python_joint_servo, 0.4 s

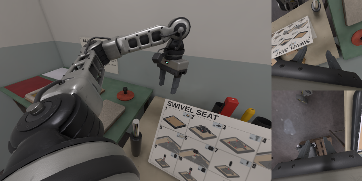R joints 83 95 -80 114 -88 92 -101, 321 -445 946, 0 0 -100, 86 51 0, 44. L joints 107 68 -87 106 -78 106 -147, 401 331 1051, 0 -1 -100, 11 99 -1, 64. Torso joints 384. Base. Head 58 33. Camera 89 76 1278, 44 71 -54, 85 -53 0
right.servo_j([1.443, 1.665, -1.393, 1.998, -1.539, 1.613, -1.767])
right.gripper.move(0.044)
left.servo_j([1.870, 1.189, -1.527, 1.842, -1.368, 1.844, -2.567])
left.gripper.move(0.064)
torso.move(0.384)
base.move(0.000, 0.000, 0.000)
head.move(1.017, 0.574)

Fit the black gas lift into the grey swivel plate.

right.servo_j([1.441, 1.669, -1.394, 1.997, -1.540, 1.609, -1.771])
left.servo_j([1.869, 1.184, -1.528, 1.837, -1.370, 1.843, -2.568])
base.move(0.011, 0.000, 0.014)
head.move(1.015, 0.574)
